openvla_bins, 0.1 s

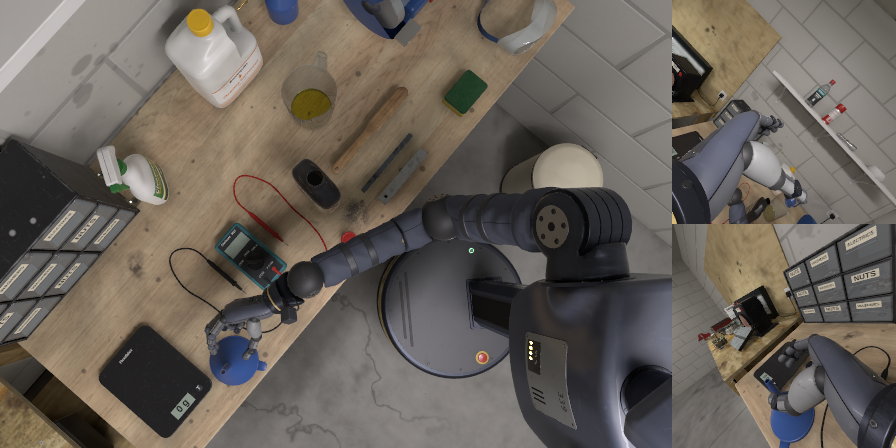R -217 260 1031, -29 89 35, -96 -27 -11, 50, tips 14 14 124, 24 79 125, 7 79 125, -10 41 66, -22 39 59. L 92 285 490, -15 -98 15, 99 -13 9, 96, tips 15 12 123, 21 -106 124, 4 -106 125, -13 -107 122, -28 -104 102. Camera 1198, 1 -7 -100

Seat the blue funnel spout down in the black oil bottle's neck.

128 127 130 117 132 134 132 128 128 128 128 128 128 128 128 128 128 128 128 128 128 128 128 128 128 128 128 128 255 128 128 128 128 128 128 128 128 128 128 128 128 128 128 128
